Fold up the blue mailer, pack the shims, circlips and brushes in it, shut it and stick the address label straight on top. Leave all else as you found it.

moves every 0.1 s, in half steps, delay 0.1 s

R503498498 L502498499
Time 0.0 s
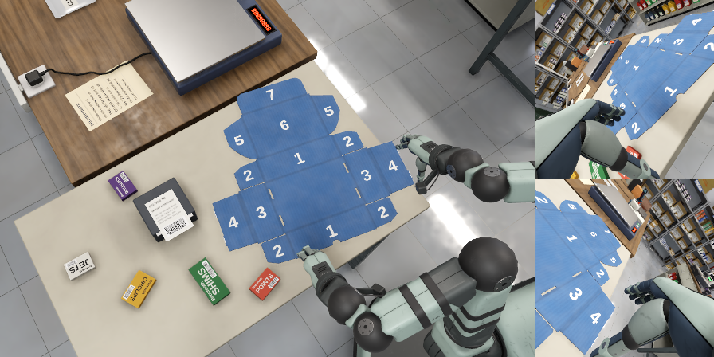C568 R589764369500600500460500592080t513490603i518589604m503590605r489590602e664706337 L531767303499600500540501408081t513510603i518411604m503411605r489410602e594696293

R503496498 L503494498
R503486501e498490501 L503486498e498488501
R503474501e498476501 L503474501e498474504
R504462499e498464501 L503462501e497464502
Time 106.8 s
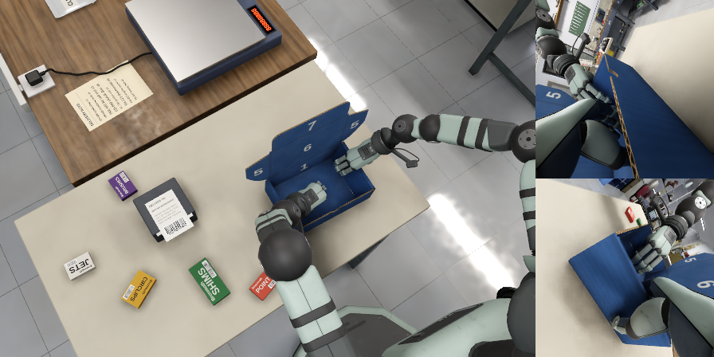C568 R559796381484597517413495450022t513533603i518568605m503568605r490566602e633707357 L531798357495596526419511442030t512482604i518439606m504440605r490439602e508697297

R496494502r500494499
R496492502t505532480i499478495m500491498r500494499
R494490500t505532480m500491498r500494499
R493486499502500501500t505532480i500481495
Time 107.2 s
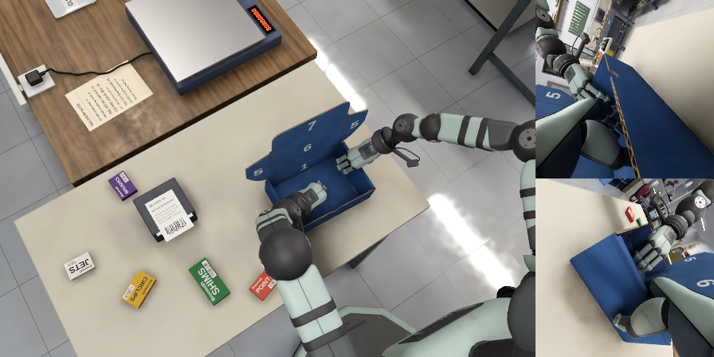C568 R560796381485597517413495451011t513537602i517560605m503561604r489561601e633707357 L531798357494597526419511442031t512482605i518439606m504440605r490439602e508696297

R491484498t505531480i500483495m501494499r500495500
R490484494t505530481m501495499 L497534495t507501501
Ri500486495m500495499r500496500 Lt507500501
Rt505530480i500485495m500494498
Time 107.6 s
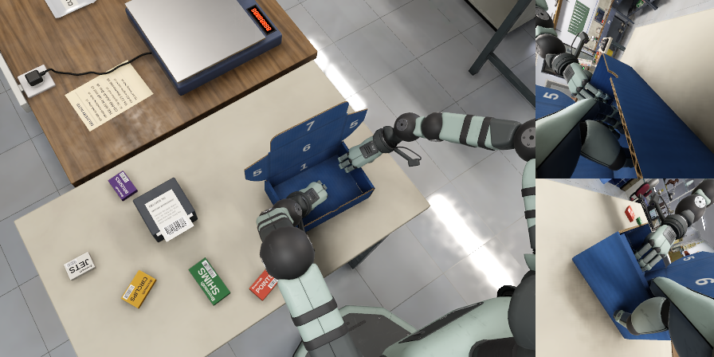C568 R560795382485597517413496451004t513540602i518556604m504557603r489558602e634706356 L531797357494597525419510442031t512483605i518439606m504440605r490439602e508696297

Rt505531479r501496499
Rr501496499
R488492495503498503500t504527484i499488496m500496499 Lt507499500
R487502494512498508500t503523487i499491497m500497499r500497499 L495534493
R488512492518498513500t502520490i499493498m500499500 Lt507499501
R488518492521498515500t502519491i499495499r500498500
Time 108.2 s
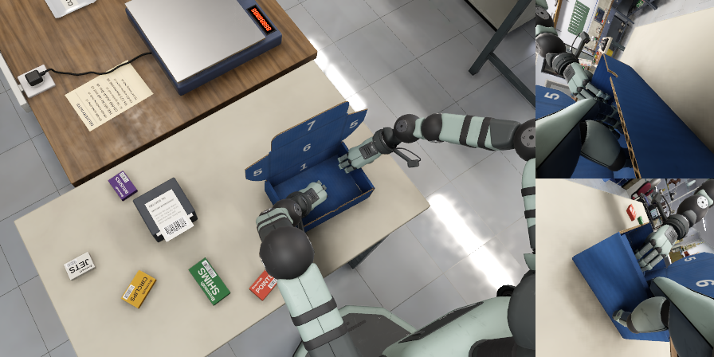C568 R560796382482596523413496451004t513539603i518555604m504557603r490557601e635706356 L531798357494597525419510442030t512482604i518439606m504440605r490439602e508696297

R488526495519500511500t501518492i500496499r500499500 L498532496t507499501
R488530495t502519491i500495499r500498500 Lt508499501
R488532495t502518491m499500500 L496534499
R490536497t502518492 L496536499t510498501
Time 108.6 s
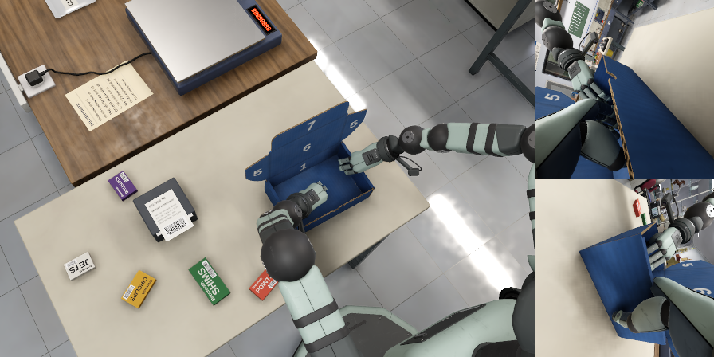C568 R560797382476591533413495451005t513538604i518555604m504557604r490557602e636707357 L531798357494596526419511442031t510483604i518439606m504440605r490439602e508697297

R490538497501498498500t502517492i500496499
Rm501500500
hold
Ri499497499r500499500 Lt511498501
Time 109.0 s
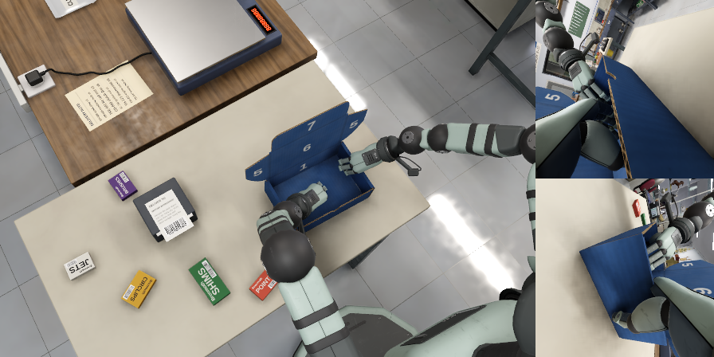C568 R560797382475591533413494450006t513537604i518555604m503557604r490556602e636708357 L531798357494596526419511442030t510482604i518439606m504440605r490439602e508697297

R490536497
R493510505500500500500t501511496i500498500
R492518501501498498500t500502499i501500500r500500499
R487526497t500499500i501500500r500500499 Lt512498500
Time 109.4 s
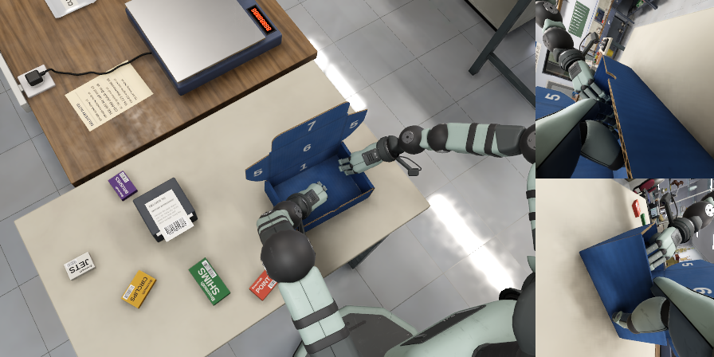C568 R560797382476592531413494451006t513537604i518555604m504557604r490557602e636707357 L531798357494596526419511442030t510482604i518439606m504440605r490439602e508697297

R491522495i500501500m500501500r500501500 L497538497
R494516498t500502499i500502500m500502500r500502501
R496506502t501503499i500502500m500502500r500502501
R496504502t501501498i500504500m500505500r500505500 L500536497
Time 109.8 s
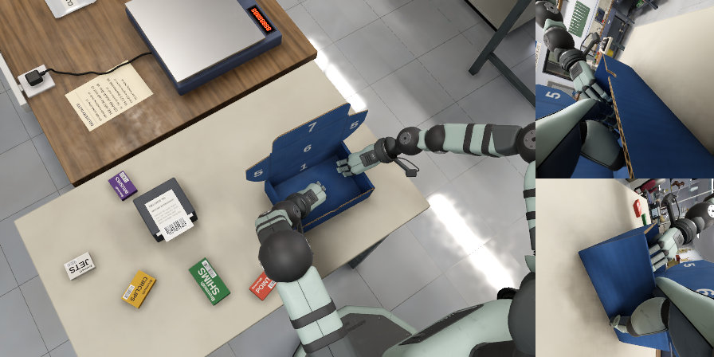C568 R558798381476591532414495450014t512531605i518556604m504558604r490557602e636707357 L530798357494596526419511442028t512480603i518439606m504440605r490439602e508697297

R497500500t501493499i500509501m500509501r500508500 Lt511500502
R497494500500498500500t501484498i500513501m500512501r500510500
R499486502496496502500t501477498i500514501m500512501r500511500 Lt510501502
R503476503487496502500t500482500i500513501m500512501r500511500 L501536496
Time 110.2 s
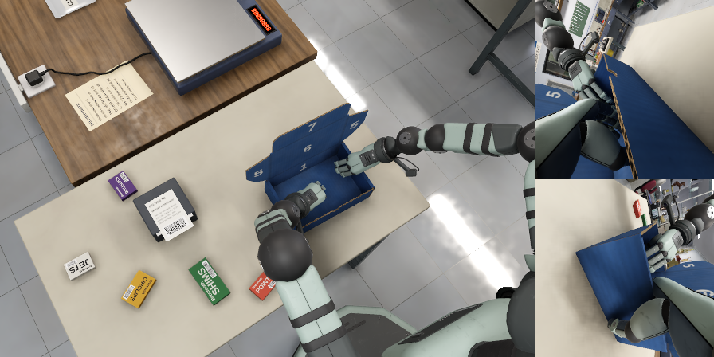C568 R558796381475591532414495449035t513520604i518567605m504569605r490567602e636706357 L530798357494596526419511442028t513480604i518439606m504440605r490439602e508697297

R505466504482496503500t500487501i500512500m500512500r500511500
R503454503479498497500t499490501i499509500m500512500r500511500 Lt510502501
R501440498474502488500t500491501i499507500m500510500r500509500 L501534496
R497430497475508486500t500494500i500506500m500505500r500505500
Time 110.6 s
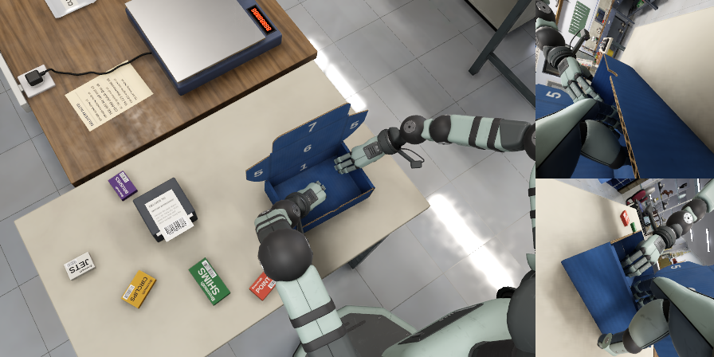C568 R559787381475595518415488449069t513502605i518582606m504585605r490581602e638702355 L530798357494596526419511442029t512481604i518439606m504440605r490439602e508697297

R494432495479514497500i500502500m500501500r500501500 Lt509501501
R490438494484518510500i500499500m500498500r500498500
R487446494489522519500i500499500m500497500 Lt509502501
R485450493492524525500i500498500m500497500r500498500e552504494
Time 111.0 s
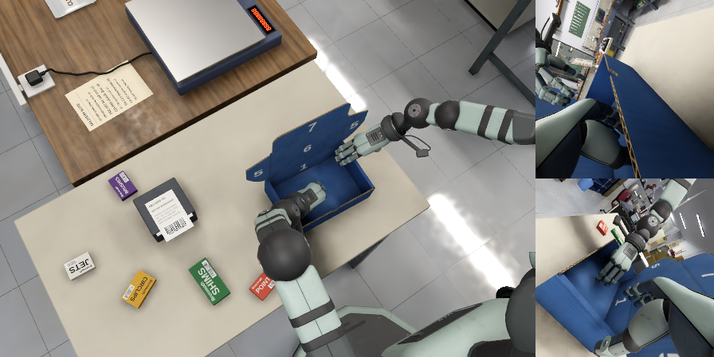C568 R558773379476597507410480461075t513498605i518585606m504586605r490583602e644697353 L530798357494596526419511442029t513481604i518439606m504440605r490439602e508697297

R484452491494524526500i500498500m500497500e552508494
R484452491494524526500i500498500m500497500e545508494 Lt508502501
R484454491494524526500i500498500m500497500e541508493
R482452490494524526500e536506491
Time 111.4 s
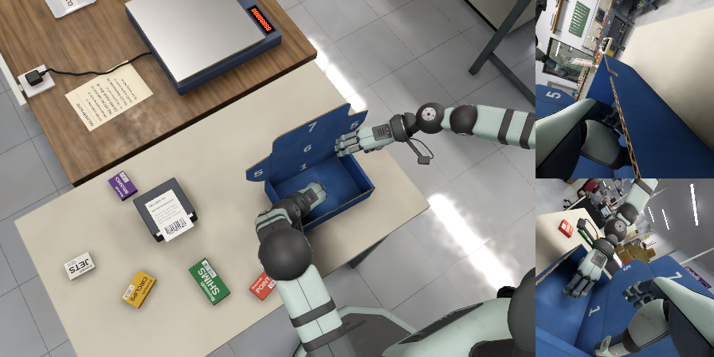C568 R554761376459591508410461479072t513498605i518582606m504583605r490582602e654698352 L531798357494596526419511442030t512481604i518439606m504440605r490439602e508697297

R482452490495524525500e532508493
R482452490495524525500
R484454491494524526500
R484456491494522526500 Lt508502501
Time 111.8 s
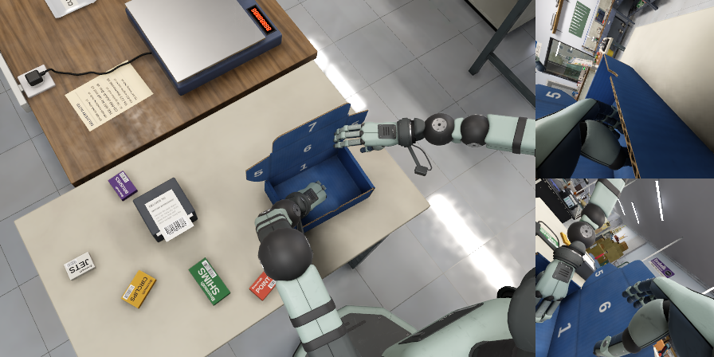C568 R550750374444582514417444497070t513498605i517581606m504581605r490582602e660700351 L531798357494596526419511442030t512481604i518439606m504440605r490439602e508697297

R484458491493520523500
R487468494496518517500
R491484498498510509500
hold
